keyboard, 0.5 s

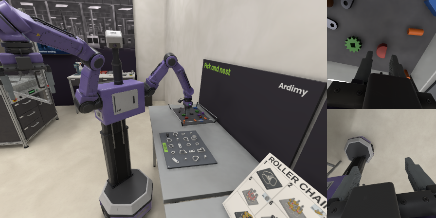R -434 146 479, 0 100 0, -71 0 -70, 94. L 227 569 1258, 0 100 0, 29 0 -96, 37. Base. Camera 1515, 1 39 92, 100 -1 0

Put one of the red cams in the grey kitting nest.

L> f31 q1
